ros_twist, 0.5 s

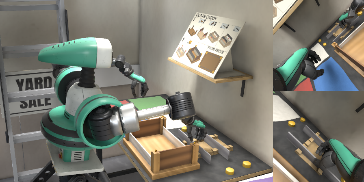R 608 23 875, 7 4 -100, 97 21 8, 17, tips 15 31 124, 21 63 125, 4 63 125, -13 63 121, -28 66 109. L 428 327 1028, 0 0 -100, -98 18 0, 30, tips 15 -25 125, 21 -70 126, 4 -70 125, -13 -69 121, -28 -72 109. Base. Camera -269 -1227 1660, 38 86 -34, 92 -40 2

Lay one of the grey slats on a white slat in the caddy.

right_twist: {linear: {x: 0.002, y: 0.001, z: -0.010}, angular: {x: 0.00, y: 0.00, z: 0.00}}
right_gripper: {position: 0.017}
right_thumb: {thumb_x: 0.000, thumb_y: 0.000, thumb_z: 0.000}
right_index: {index_x: 0.000, index_y: 0.000, index_z: 0.000}
right_middle: {middle_x: 0.000, middle_y: 0.000, middle_z: 0.000}
right_ring: {ring_x: 0.000, ring_y: 0.000, ring_z: 0.000}
right_little: {little_x: 0.000, little_y: 0.000, little_z: 0.000}
left_twist: {linear: {x: 0.000, y: 0.000, z: 0.000}, angular: {x: 0.00, y: 0.00, z: 0.00}}
left_gripper: {position: 0.030}
left_thumb: {thumb_x: 0.000, thumb_y: 0.000, thumb_z: 0.000}
left_index: {index_x: 0.000, index_y: 0.000, index_z: 0.000}
left_middle: {middle_x: 0.000, middle_y: 0.000, middle_z: 0.000}
left_ring: {ring_x: 0.000, ring_y: 0.000, ring_z: 0.000}
left_little: {little_x: 0.000, little_y: 0.000, little_z: 0.000}
cmd_vel: {linear: {x: 0.000, y: 0.000}, angular: {z: 0.000}}
